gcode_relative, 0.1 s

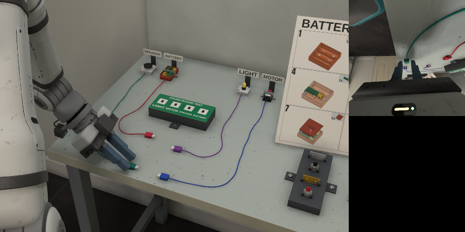R 428 -96 22, -20 -67 -71, 96 -29 1, 22. Camera -281 -212 680, 80 1 -60, 0 -100 -1

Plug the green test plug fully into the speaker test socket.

G91 G1 X-0.5 Y0.2 Z-1.5
